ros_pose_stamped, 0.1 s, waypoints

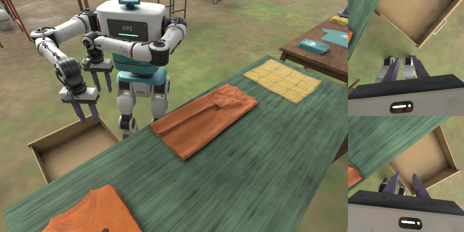R 556 -76 944, 0 0 -100, 12 -99 0, 47. L 328 -104 943, 0 -1 -100, 12 -99 1, 47. Base. Camera 1062 336 1544, -70 -6 -71, -13 99 4
right_pose: {position: {x: 0.5558, y: -0.0759, z: 0.9439}, orientation: {x: 0.998, y: 0.060, z: -0.001, w: 0.002}}
right_gripper: {position: 0.0471}
left_pose: {position: {x: 0.3279, y: -0.1037, z: 0.9431}, orientation: {x: 0.998, y: 0.060, z: -0.001, w: 0.005}}
left_gripper: {position: 0.0465}
base: {forward: 0.0000, left: 0.0000, turn_left: 0.000}

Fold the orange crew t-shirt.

right_pose: {position: {x: 0.5559, y: -0.0760, z: 0.9439}, orientation: {x: 0.998, y: 0.060, z: -0.001, w: 0.002}}
left_pose: {position: {x: 0.3275, y: -0.1043, z: 0.9431}, orientation: {x: 0.998, y: 0.057, z: -0.001, w: 0.008}}
base: {forward: 0.0006, left: 0.0000, turn_left: 0.002}
